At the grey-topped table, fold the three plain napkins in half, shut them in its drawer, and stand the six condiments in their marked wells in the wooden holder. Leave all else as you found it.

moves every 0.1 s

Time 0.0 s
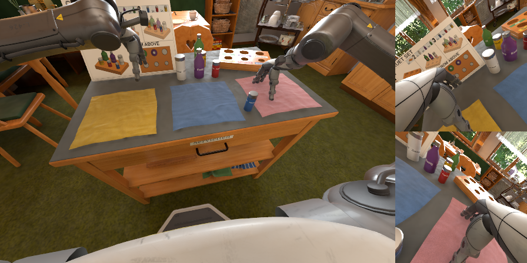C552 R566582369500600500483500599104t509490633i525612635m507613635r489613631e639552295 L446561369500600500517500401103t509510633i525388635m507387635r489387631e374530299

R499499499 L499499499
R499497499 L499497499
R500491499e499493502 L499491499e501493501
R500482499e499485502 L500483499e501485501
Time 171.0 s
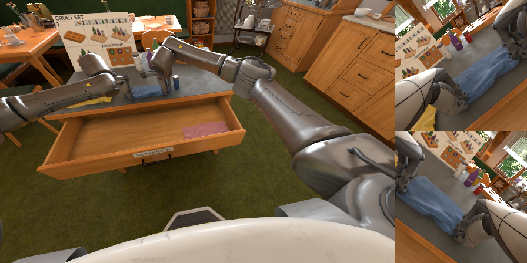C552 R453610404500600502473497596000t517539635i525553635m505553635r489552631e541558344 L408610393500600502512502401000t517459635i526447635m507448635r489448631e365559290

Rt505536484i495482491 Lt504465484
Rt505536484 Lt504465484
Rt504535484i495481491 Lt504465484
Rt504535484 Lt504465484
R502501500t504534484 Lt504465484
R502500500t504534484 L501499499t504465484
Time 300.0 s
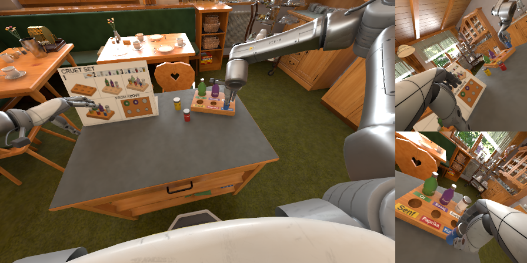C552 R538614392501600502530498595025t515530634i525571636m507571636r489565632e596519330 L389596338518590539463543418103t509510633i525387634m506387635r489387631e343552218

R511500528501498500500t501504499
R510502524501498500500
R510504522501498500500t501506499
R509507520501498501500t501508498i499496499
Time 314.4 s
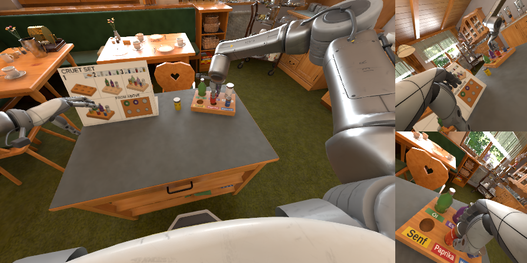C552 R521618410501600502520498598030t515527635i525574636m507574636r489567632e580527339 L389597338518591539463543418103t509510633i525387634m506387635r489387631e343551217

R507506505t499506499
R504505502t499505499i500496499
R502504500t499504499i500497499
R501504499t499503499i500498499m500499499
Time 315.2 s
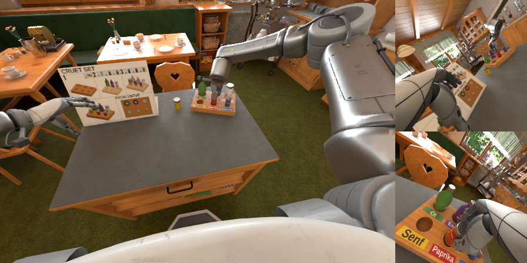C552 R523622411501600503520497598030t515527634i525574636m507574636r489567632e580529340 L389597338518590539463543418103t509510633i525387634m506387635r489387631e343551217

Rt501514497i499492498m499496499
Rt500509498i499494498m499497499
R501500498t500506499i499495499
R501501498t500505499i500496499m500498499
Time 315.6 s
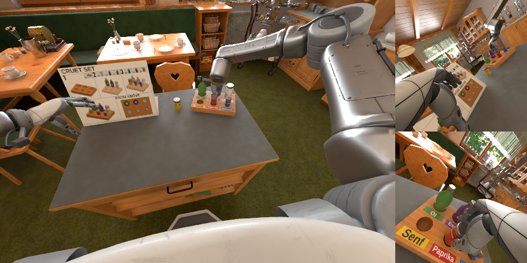C552 R523622411501600503520497598030t515527634i525574636m506573636r489567632e580529340 L389597338518591539463543418103t509510633i525387634m506387635r489387631e343551217

R501502498t500504499
R501502499t500504499i500497499
R501503499t500504499m500499500
R501503499t500507499
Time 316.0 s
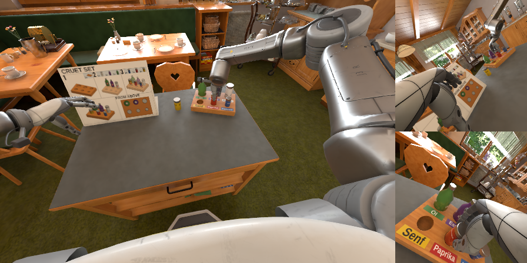C552 R523623411501600503520497598031t515526634i525574635m506574636r489567632e580530340 L389597338518590539463543418103t509510633i525387634m506387635r489387631e343551217

R501503499t500509498i499495499m500498499
R501503499t500510498
R501504499t500509498i499494499m500497499
R501504499t500509498
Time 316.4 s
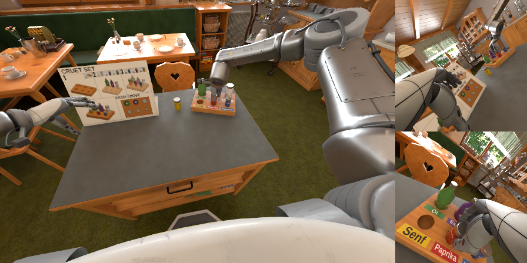C552 R523625411501600503520497598030t515528634i525574636m506574635r489567632e580531340 L389597338518590539463543418103t509510633i525387634m506387635r489387631e343551217

R501505499t500509498
R501505499t500509498
R501504499t500508498
R501503499t500508499
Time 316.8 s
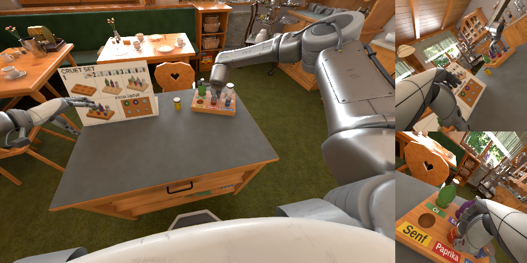C552 R523627411501600503520497598030t515527634i525574636m506574635r489567632e579533341 L389597338518590539463543418103t509510633i525387634m506387635r489387631e343551217

R501502499t499508499
R501501499t499508499i499495499
Rt499507498
Rt499506499i500496500m500498500
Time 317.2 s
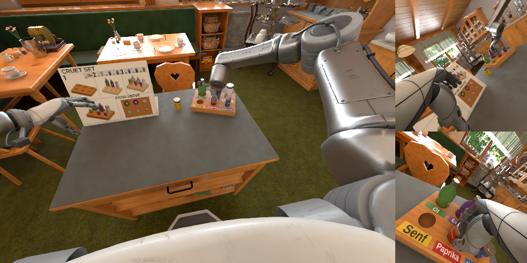C552 R523628411501600503520497598030t515527634i525574636m506573635r489567632e579533341 L389597338518590539463543418103t509510633i525387634m506387635r489387631e343551218

Rt499505499i500497499
Rt499505499i500496499
Rt500503500i500498500m500499500
Rt500501500i500500501m500500499
Rt500499500i500501500m500501500r500501500
Rm500501500
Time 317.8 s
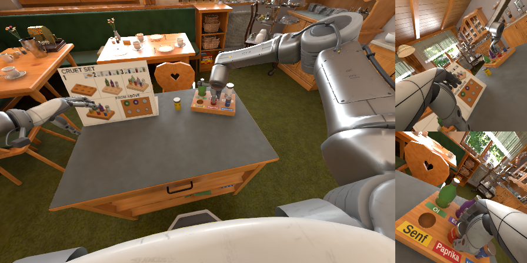C552 R523628411501600503520497598032t514526635i525575636m506574635r489567632e579533341 L389597338518590539463543418103t509510633i525387634m506387635r489387631e343551218

Ri500501499m500501500r500502500
Rt500499500i500502500m500502500r500502500
Rt499496500i499505500m500505500r500505500
Rt499494500i499506500m500506500r500510500
Rr500510500
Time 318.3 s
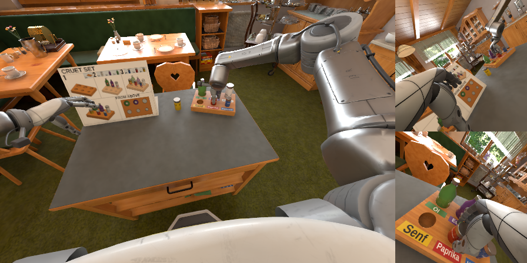C552 R523628411501600503520497598041t514522635i525580636m506579636r489574632e579533341 L389597338518590539463543418103t509510633i525387634m506387635r489387631e343551217

Rr500508500
Rt500500499
hold
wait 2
R501498499
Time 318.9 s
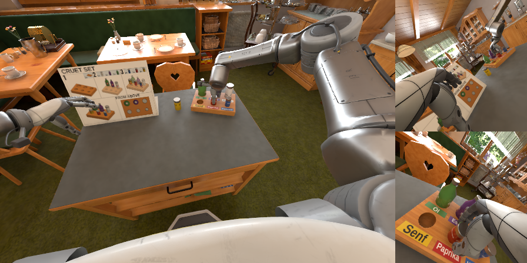C552 R523628411501600503520497598045t514521634i525582636m506581636r489582632e579533341 L389597338518590539463543418103t509510633i525387634m506387635r489387631e343551217

hold
R501496499
R501494499
R501490499
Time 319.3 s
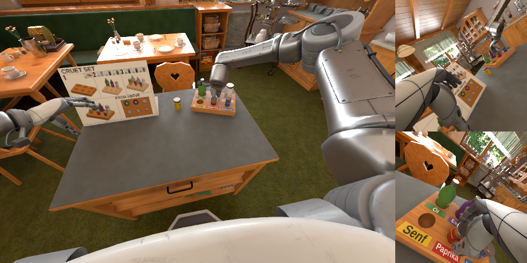C552 R523627411501600503520497598045t514521634i525582636m506581636r489582632e579532340 L389597338518590539463543418103t509510633i525387634m506387635r489387631e343551217

R501486498
R501482498
R501478498
R501481499
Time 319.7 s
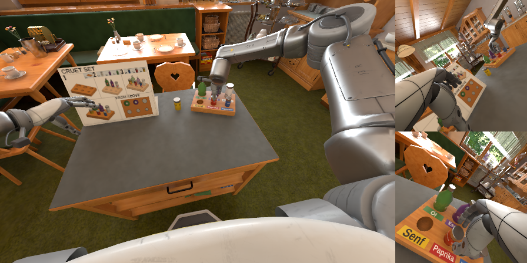C552 R523620411501600503520497598045t514521634i525582636m506581636r489582632e581529339 L389597338518590539463543418103t509510633i525387634m506387635r489387631e343551217

hold
R501498499
hold
hold
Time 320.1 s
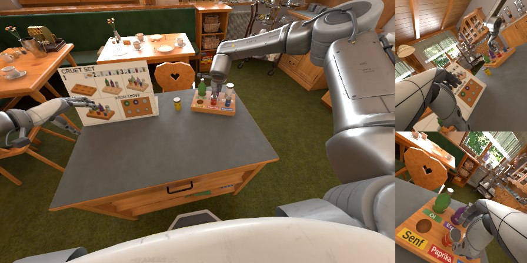C552 R523618411501600503520497598045t514521634i525582636m506581636r489582632e581527339 L389597338518591539463543418103t509510633i525387634m506387635r489387631e343551217

R496495495t499496501i500503500m500503500r500504500
R491491491t499493501i500507500m500507500r500507500
R485490490500499500500t499492500i500508500m500508500r500508500
R481493492500498500500
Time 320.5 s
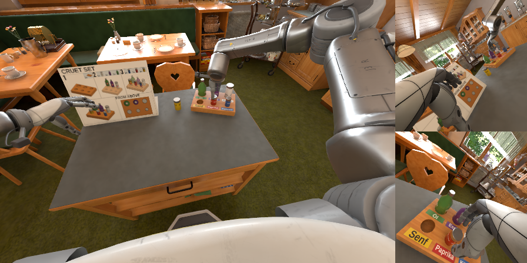C552 R519615408501600503519497598057t513514634i525588636m506588636r489588632e580526339 L389597338518590539463543418103t509510633i525387634m506387635r489387631e343551218

R475496493500497500500
R469499495500497501500
R462500496500496501500
R458500496500495500500e467505507
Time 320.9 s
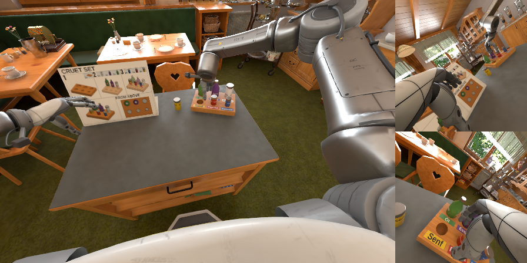C552 R506615406500600503515497599062t512512634i525590636m506590636r489590632e572526341 L389597338518591539463543418103t509510633i525387634m506387635r489387631e343551218

R457500497500494500500e465505506
R458500498500494500500
R460501500500495500500
R460502501500496501500
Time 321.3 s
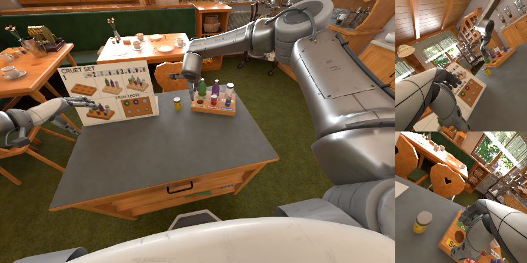C552 R489615406501600502507498600062t512512634i525590636m506590636r489591632e558528343 L389596338518591539463543418103t509510633i525387634m506387635r489387631e343551218

R461504503501497501500
R463505505501497501500
R468507505501497500500
R475508504501497500500
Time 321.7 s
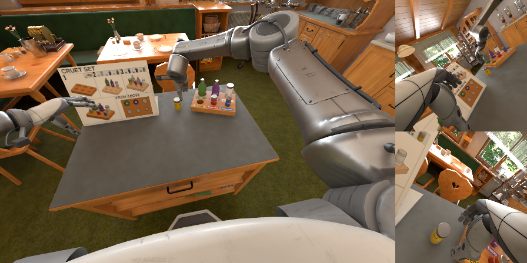C552 R473618408501600502503498600062t512512634i525590636m506590636r489591632e545534344 L389597338518591539463543418103t509510633i525387634m506387635r489387631e343551218

R483509503501497501500
R490509502500498501500
R495511501
R497512500
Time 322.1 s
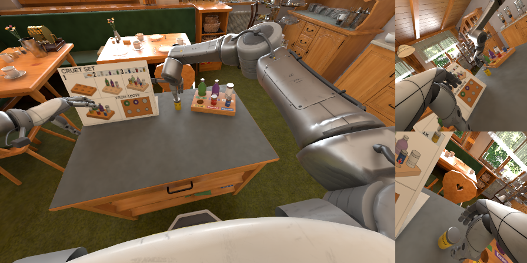C552 R467622409500600502500498600062t512512634i525590636m506590636r489591632e539539343 L389596338518591539463543418103t509510633i525387634m506387635r489387631e343551218

R499512500
R500511499
R501511499501499500500
R502512499
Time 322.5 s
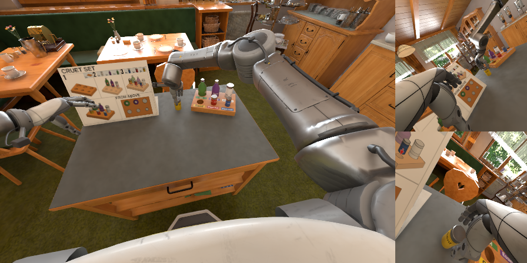C552 R467627409500600502499498600062t512512634i525590636m506590636r489591632e538542343 L389596338518590539463543418103t509510633i525387634m506387635r489387631e343551218

R502512499
R501511499
R501507499
hold
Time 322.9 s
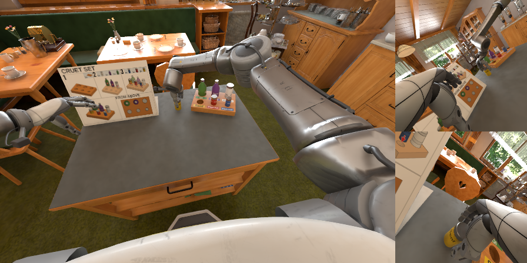C552 R467632409500600503499497600062t512512634i525590636m506590636r489591632e537545343 L389596338518591539463543418103t509510633i525387634m506387635r489387631e343551217

hold
hold
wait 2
Rt501505500i500497500m500496500r500497500
Rt501508500i500493500m500493500r500493500
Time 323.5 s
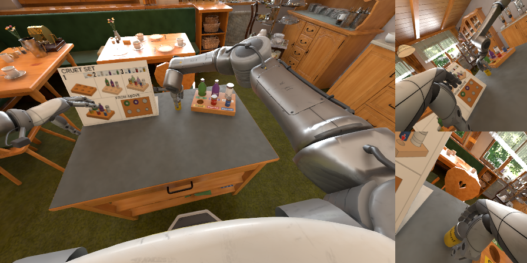C552 R467632409500600503499497600058t513514634i525588636m506588636r489589632e537545343 L389596338518590539463543418103t509510633i525387634m506387635r489387631e343551218

Rt502511500i500490500m500490500r500490500
Rt502511500i500490500m500489500r500489500
Rt500503500i500495500m500494500r500494500
Rt500502500i500495500m500496500r500495499
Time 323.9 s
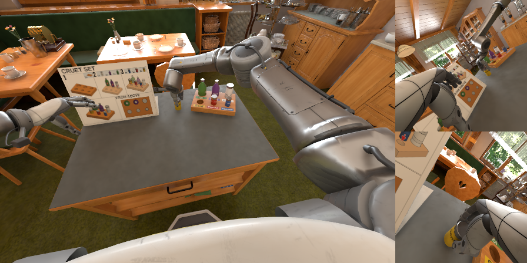C552 R467632409500600503499497600038t514523634i525578636m506577636r489578632e537545343 L389596338518590539463543418103t509510633i525387634m506387635r489387631e343551218

Rt500503499i500497499m500499499r500495500
Rt501510498i500494499m500497499
Rt501515497i499493498m500496498
Rt501515497i499492498
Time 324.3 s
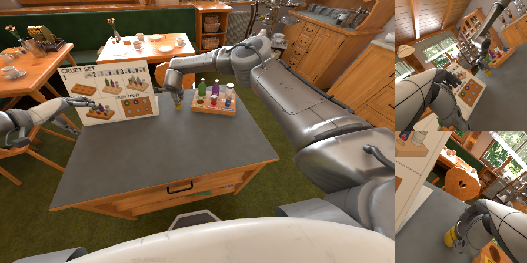C552 R467632409500600503499497600035t514526634i525577635m506576635r489573632e537545343 L389596338518590539463543418103t509510633i525387634m506387635r489387631e343551217

Rt501516497i499489498m500493499r500499500
Rt501515497m500493499r500498500
Rt501515497
Rt501514497i499491498m500494498
Rt500512497i499493498m500495498
Rt500510498i499494499m500496499
Rt500509498
Rt500509498m500497499
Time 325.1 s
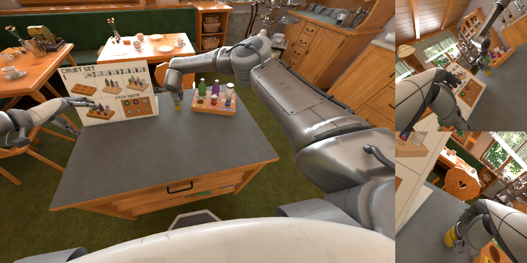C552 R467632409500600503499497600035t514525634i525576636m506576636r489571632e537545343 L389596338518590539463543418103t509510633i525387634m506387635r489387631e343551218

Rt500509499
Rt500509499i500495499
Rt500509498
Rt500509498
Rt500508498
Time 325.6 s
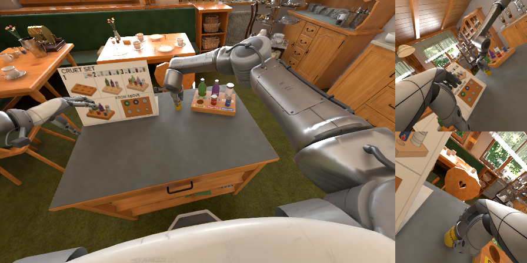C552 R467632409500600503499497600035t514525634i525576636m506576635r489571632e537545343 L389596338518590539463543418103t509510633i525387634m506387635r489387631e343551218

Rt500508499
Rt500509498
R502497498t500510498i499494499
R502494498t500509498
R501491499t500509498
R501488499t500509498
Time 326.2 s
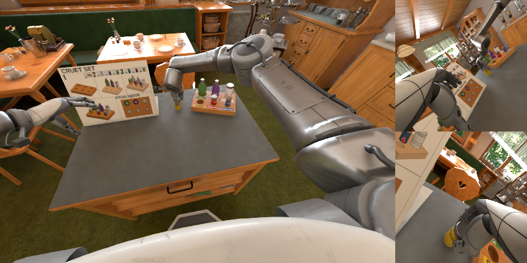C552 R467631409500600503499497600035t514525634i525576636m506576635r489571632e537544343 L389596338518590539463543418103t509510633i525387634m506387635r489387631e343551217

R502486499t500509498
R504483498500501500500t500509498
R507480497500502500500t500509498
R511477496500502501500t500510498
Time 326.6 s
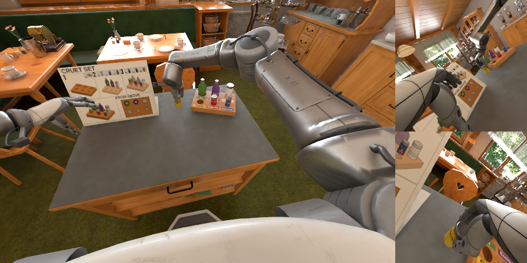C552 R468624409500600503500497600035t514525634i525576636m506576635r489571632e539539343 L389597338518590539463543418103t509510633i525387634m506387635r489387631e343551217

R513479495500503501500t500510498m500496499
R515483497499503500500t500510498
R517488498499504500500t500510498
R520492500500504500500t500510498
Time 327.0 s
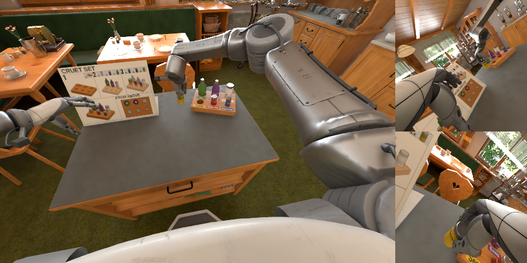C552 R473618408500600502505498600035t514525634i525576636m506576635r489571632e545534344 L389596338518590539463543418103t509510633i525387634m506387635r489387631e343551218

R525496501500505500500t500510498
R529497503500506500500t500510498
R532497503500506500500t500510498
R533498503500506499500t500510498
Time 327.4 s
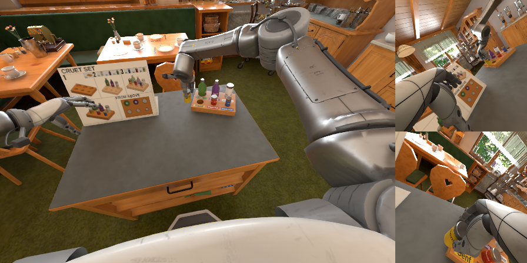C552 R484617409500600503512497599035t514525634i525576636m506576635r489571632e553531344 L389596338518590539463543418103t509510633i525387634m506387635r489387631e343551217

R531498503500506499500t500510498
R527498503500506500500t500510498
R523499503500504500500t500510498
R519500504499503500500t500510498
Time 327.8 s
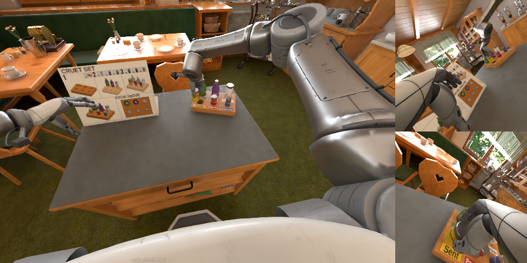C552 R495616411500600503520497598035t514525634i525576636m506576635r489571632e559530343 L389596338518590539463543418103t509510633i525387634m506387635r489387631e343551217

R515502505499502500500t500510498
R513503506500502500500t500510498
R511504506t500510498
R508505504501501500500t500510498
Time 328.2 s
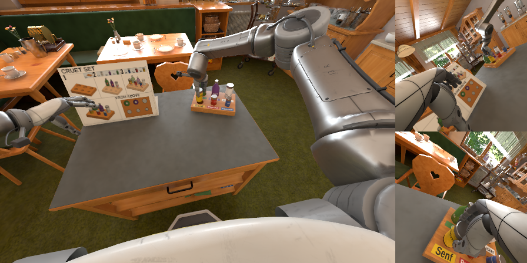C552 R501618414501600502522498597035t514525634i525576636m506576635r489571632e562531343 L389596338518590539463543418103t509510633i525387634m506387635r489387631e343551217

R505505503500501500500t500510498
R503504501t500510498
R502503500t500510498
R502503500t500510498
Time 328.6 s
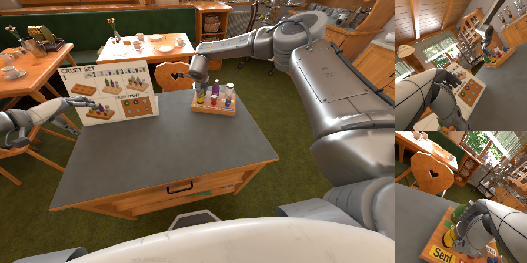C552 R502620415501600502523498597035t514525634i525576636m506576635r489571632e562533344 L389596338518590539463543418103t509510633i525387634m506387635r489387631e343551217

R502503500t500510498
R501501499t500510498
Rt500510498
Rt500510498
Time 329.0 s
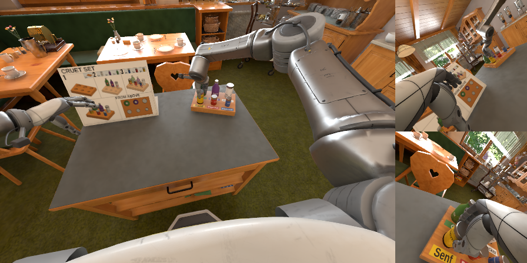C552 R502622415501600502523498597035t514525634i525576636m506576635r489571632e561534344 L389596338518590539463543418103t509510633i525387634m506387635r489387631e343551217

Rt500510498
R501499499t500510498
R501500499t500510498
R501501499t500510498
R501501499t500510498
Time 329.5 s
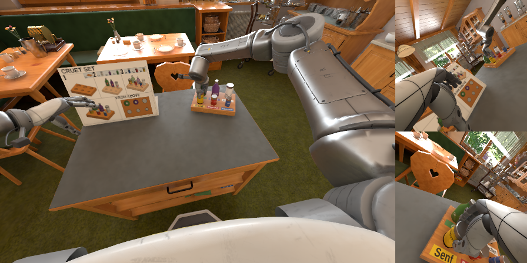C552 R502622415501600502523498597035t514525634i525576636m506576635r489571632e561534344 L389596338518591539463543418103t509510633i525387634m506387635r489387631e343551217

R501502499t499510498
R501502499t499510498
R501503499t499510498
R501503499t499510498
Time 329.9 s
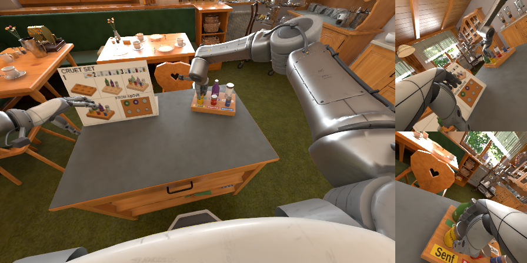C552 R502624415501600502523498597035t514525634i525576636m506576635r489571632e561535344 L389596338518590539463543418103t509510633i525387634m506387635r489387631e343551217

R501503499t499510498i499493498
R501503499t499510498
R501504499t499510498
R502504498t500511498
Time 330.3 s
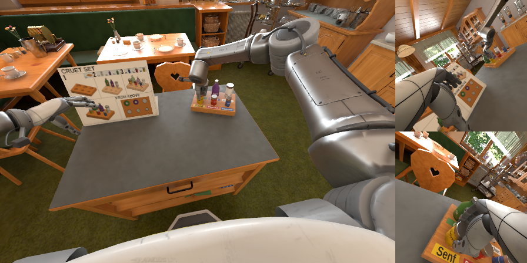C552 R502626415501600502523498597035t514525634i525576635m506576635r489571632e561536344 L389596338518590539463543418103t509510633i525387634m506387635r489387631e343551217

R502504499t500512498
R501504499t500512498i499492499
R500503499t500512498
R501502499t499512497
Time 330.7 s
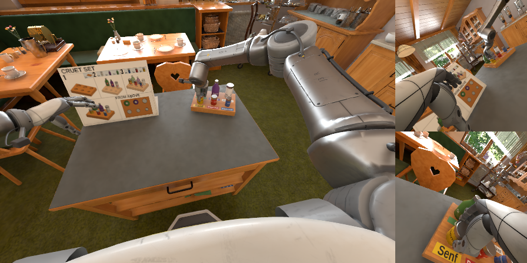C552 R502627415501600502523498597035t514525634i525576636m506576635r489571632e560537344 L389596338518590539463543418103t509510633i525387634m506387635r489387631e343551217

Rt499511498i500493498
Rt499509498i500494498m500497499
R501500499t499508498
Rt499509498
Rt499511498
Rt500506499i499497499m500498499
Rt500500501i500500501m500500501
Rt500499500i500501500m500501500r500501500
Rt500499500
Ri500501499m500501499r500502500
Rt500499500i500501500m500502500r500502500
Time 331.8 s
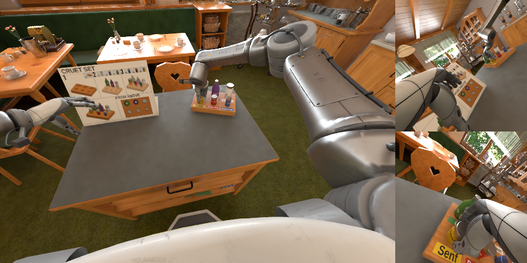C552 R502628415501600502523498597038t514523634i525577635m506577635r489572632e560538344 L389596338518590539463543418103t509510633i525387634m506387635r489387631e343551217

Rt499495499i500505500m500505500r500505500
Rt499495500m500506500r500508500
Rt500497500i500504500r500510500
hold
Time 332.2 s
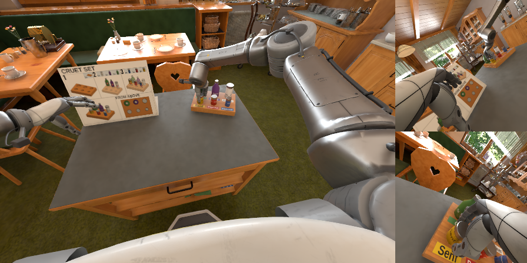C552 R502628415501600502523498597048t513518634i525582635m506583635r489581632e560538344 L389596338518590539463543418103t509510633i525387634m506387635r489387631e343551217

hold
hold
R501498499
hold
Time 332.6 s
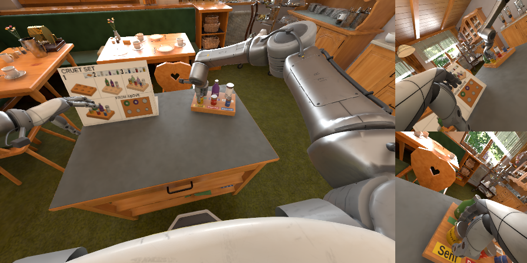C552 R502628415501600502523498597049t513518634i525583635m506583635r489584632e560538344 L389596338518590539463543418103t509510633i525387634m506387635r489387631e343551217

R501496499
R501494499
R501490499
R501486498
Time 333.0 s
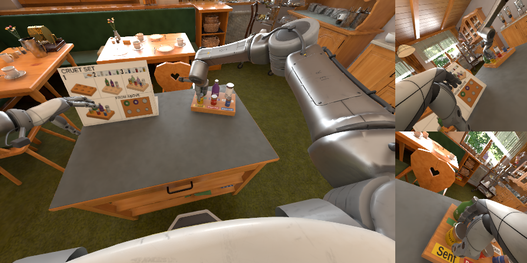C552 R502625415501600502523498597049t513518634i525583635m506583635r489584632e561536344 L389596338518590539463543418103t509510633i525387634m506387635r489387631e343551217

R501481498
R501478498
R502481499
R501489499
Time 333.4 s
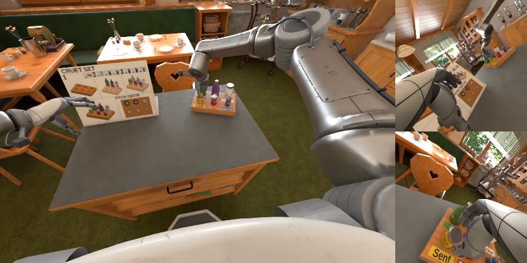C552 R502617415501600502523497597049t513518634i525583635m506583635r489584632e562532344 L389596338518590539463543418103t509510633i525387634m506387635r489387631e343551218

R501497499
hold
hold
R501491494t499497500i500504500m500503500r500503500
R500483488t499493500i500507500m500507500r500507500
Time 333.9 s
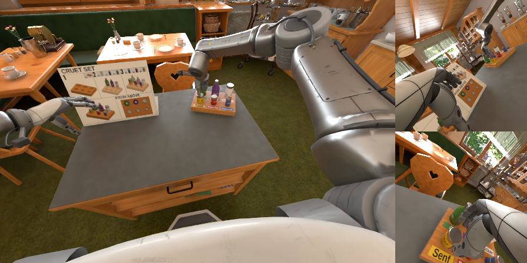C552 R501617414501600502523498597050t513518634i525584635m506584635r489585632e563531343 L389597338518591539463543418103t509510633i525387634m506387635r489387631e343551217

R501478484t498491500i500510500m500510500r500509500
R503480482t498490500i500511500m500511500r500510499
R506481480t498489500i500511500m500510500r500511499
R510482478t498489500i500510500m500510500r500511500e512482494
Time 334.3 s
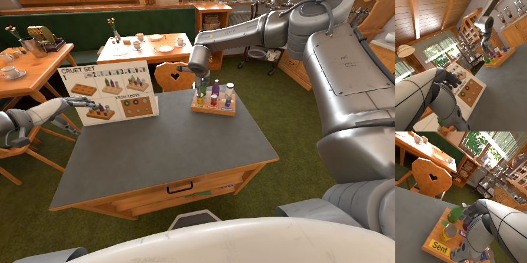C552 R502608407501600503523497597076t511505634i525597635m506597635r489597631e567524341 L389596338518590539463543418103t509510633i525387634m506387635r489387631e343551218

R514482475t498489500i500510500m500510500r500510500e515480492
R517482472499501500500t498490499i499507501m500511500r500510500
R520483470t499492499i499507500m500509500r500508500
R521484470499501500500i500505499r500505500
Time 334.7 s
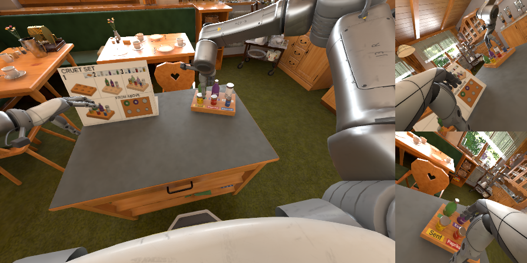C552 R508601396500600503524497597102t509492633i525609636m506611635r489611631e575515337 L389596338518590539463543418103t509510633i525387634m506387635r489387631e343551218

R521486471
R520488472499501500500r500501500
R518489474
R517490476
